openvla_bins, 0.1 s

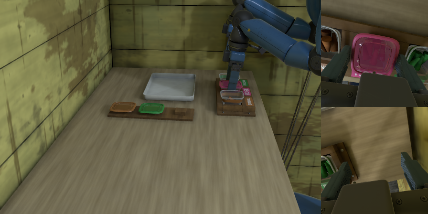R 283 -225 1642, -16 90 42, 21 -38 90, 94. L 256 -89 1433, -11 91 39, 9 -38 92, 86. Base. Camera 520, -1 -93 -38

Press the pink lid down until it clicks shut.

128 128 128 128 128 128 255 128 126 127 127 130 123 232 128 128 128
